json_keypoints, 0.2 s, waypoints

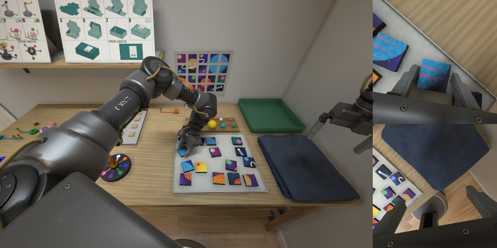R 589 -232 271, 0 0 -100, 0 -100 0, 110. L 495 259 21, -34 22 -91, 53 85 0, 60. Base. Head 29 43. Camera 123 40 608, 64 35 -68, 48 -88 0
{"right": {"points": [589.0, -232.2, 390.6, 589.0, -167.2, 270.6, 588.9, -297.2, 270.7]}, "left": {"points": [536.4, 233.4, 130.2, 516.3, 293.3, 20.7, 473.8, 225.7, 20.6]}, "base": [0.0, 0.0, 0.000], "head": [0.498, 0.751]}

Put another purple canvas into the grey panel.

{"right": {"points": [589.1, -232.4, 390.5, 589.0, -167.5, 270.5, 589.0, -297.5, 270.5]}, "left": {"points": [536.4, 233.3, 130.4, 511.8, 286.0, 20.9, 478.4, 232.8, 20.8]}}
